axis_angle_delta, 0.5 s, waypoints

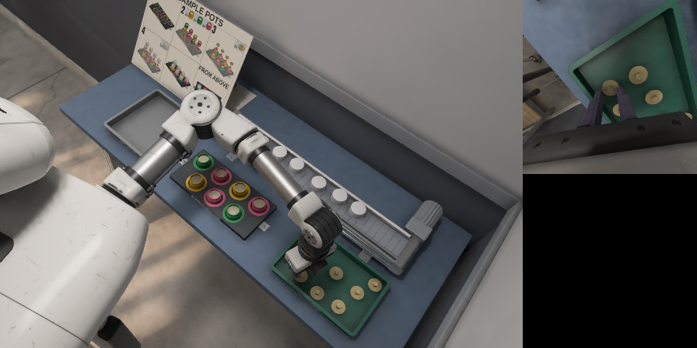R 457 -418 49, 0 1 -100, 83 -55 -1, 24. Base. Camera 39 -418 1004, 54 18 -82, 42 -91 8

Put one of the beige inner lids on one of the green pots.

position: -0.1 -0.2 -2.4; rotation: -0.96 0.02 -0.28 0.3
base: 0.0 0.0 0.0
